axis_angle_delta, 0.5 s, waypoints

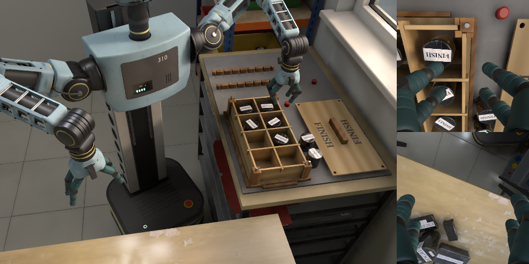R 363 -304 206, 0 0 -100, 0 100 0, 112, tips 19 -66 131, 19 66 131, -19 66 131, -19 -66 131. L 293 436 135, 1 -1 -100, 39 92 0, 45, tips 19 31 131, 19 -31 131, -19 -30 131, -19 30 131. Base. Camera 956 -366 980, -58 38 -72, 53 85 2

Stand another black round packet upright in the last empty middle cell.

right position: 0.0 0.0 0.0; rotation: -0.87 -0.49 -0.05 0.1
left position: -11.8 16.7 0.0; rotation: 0.73 0.59 0.34 0.3; gripper: 4.5; thumb: 0.0 0.0 0.0; index: 0.0 0.0 0.0; middle: 0.0 -0.1 0.0
base: 0.0 0.0 0.0
